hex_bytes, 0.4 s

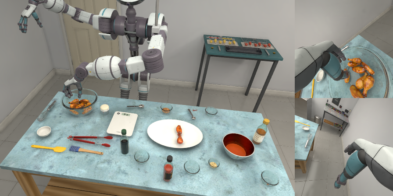R -862 612 1648, 0 100 -1, -54 -1 -84, 119, tips 21 -14 152, 30 130 154, 6 130 155. L -483 926 1221, 2 100 -5, 98 -3 -22, 45, tips 22 -26 153, 30 -90 155, 6 -92 154. Base. Camera 1060, 2 61 79, 100 -3 0

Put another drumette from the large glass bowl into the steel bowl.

800800800800800800000800800800800800800800800800805A33A6379271F5309EF800800800800800800800815807800800800
